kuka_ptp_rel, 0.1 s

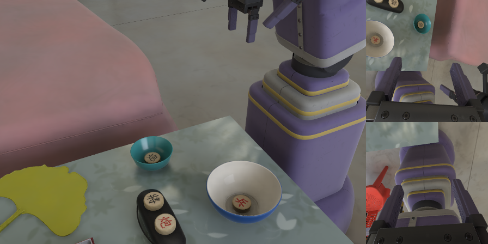R joints 82 18 -70 144 87 -115 121, 225 -26 272, 0 0 -100, 0 -100 0, 68. L joints 71 75 -14 144 100 -90 -105, 324 165 407, 51 -34 -79, 3 -91 41, 68. Torso joints 124. Camera 666 629 599, -32 -73 -60, -91 42 -2

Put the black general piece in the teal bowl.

R: PTP_REL {A1 0.08, A2 -0.16, A3 0.04, A4 -0.07, A5 0.17, A6 -0.05, A7 0.15}
L: PTP_REL {A1 -0.03, A2 0.08, A3 0.11, A4 -0.09, A5 0.16, A6 0.02, A7 -0.08}
L: GRIP(48.0)
